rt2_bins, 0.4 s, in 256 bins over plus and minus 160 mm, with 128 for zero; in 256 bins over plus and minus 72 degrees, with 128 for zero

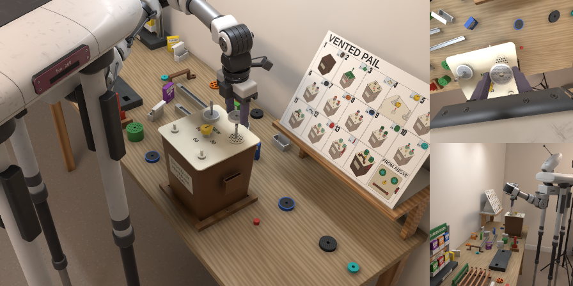R 429 -330 325, 5 -4 -100, -42 -91 1, 48. Base. Camera -512 -776 1117, 67 36 -65, 49 -87 1

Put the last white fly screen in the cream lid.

0 128 128 113 128 128 128 149 128 128 128
